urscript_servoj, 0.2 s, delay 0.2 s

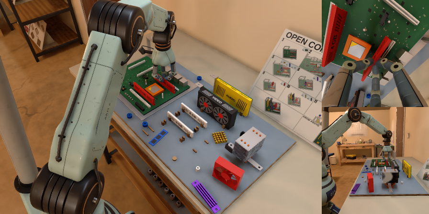R joints -32 33 79 -6 59 35, 478 303 59, 1 1 -100, 100 0 1, 2, tips 0 -13 146, 5 4 146, -6 5 145. Torso joints 208. Base. Camera -29 -344 726, 42 56 -71, 78 -63 -4
servoj([-0.5564, 0.5799, 1.3771, -0.1103, 1.0247, 0.6105])
rq_move(251)
set_thumb([0.000, -0.013, 0.146])
set_index([0.005, 0.004, 0.146])
set_middle([-0.006, 0.005, 0.145])
set_torso([0.208])
set_base([0.000, 0.000, 0.0000])

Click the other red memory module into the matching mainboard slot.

servoj([-0.5549, 0.5971, 1.3811, -0.1120, 1.0062, 0.6118])
rq_move(249)
set_thumb([0.000, 0.002, 0.137])
set_index([-0.013, -0.007, 0.132])
set_middle([0.010, -0.006, 0.132])
set_base([0.000, 0.000, -0.0001])
